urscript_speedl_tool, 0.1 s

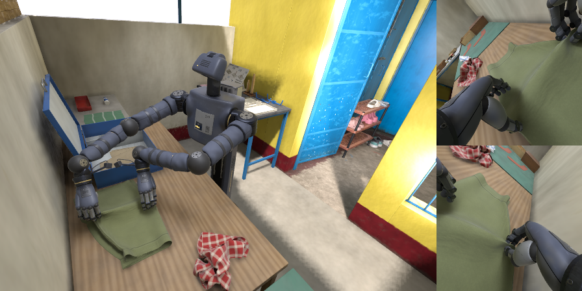R -458 744 610, 0 100 0, 52 0 -86, 0, tips 16 46 120, 22 61 125, 4 61 125, -12 55 122, -28 57 109. L -293 763 718, 0 100 0, -39 0 92, 80, tips 14 1 125, 21 -94 126, 4 -94 125, -13 -95 122, -28 -95 107. Base. Camera 806, 4 52 85, 100 -7 0

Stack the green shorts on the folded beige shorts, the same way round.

speedl(in_tool([0.000, 0.000, 0.000, 0.00, 0.00, 0.00]), a=5) # right
rq_move(255) # right
set_thumb([0.000, 0.000, 0.000]) # right
set_index([0.000, 0.000, 0.000]) # right
set_middle([0.000, 0.000, 0.000]) # right
set_ring([0.000, 0.000, 0.000]) # right
set_little([0.000, 0.000, 0.000]) # right
speedl(in_tool([0.008, 0.003, 0.016, 0.00, 0.00, 0.00]), a=5) # left
rq_move(43) # left
set_thumb([0.000, 0.000, 0.000]) # left
set_index([0.000, 0.000, 0.000]) # left
set_middle([0.000, 0.000, 0.000]) # left
set_ring([0.000, 0.000, 0.000]) # left
set_little([0.000, 0.000, 0.000]) # left
set_base([0.000, 0.000, 0.00])
